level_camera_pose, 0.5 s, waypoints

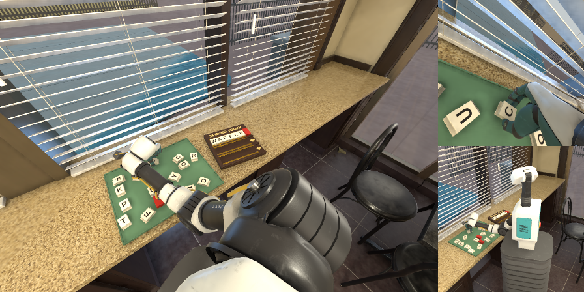R -320 640 516, 0 100 0, -33 0 94, 29, tips 15 26 124, 24 70 125, 7 70 125, -10 40 61, -21 40 55. Base. Head -56 46. Camera 676, 0 72 69, 100 0 0
R420660379500600500467500594029t500500500i500500500m500500500r500500500l500500500 B500500500 E500500

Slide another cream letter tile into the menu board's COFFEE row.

R432653383500600500481500598014t501517496i499492498m500491497r500500496l500500497 E501500
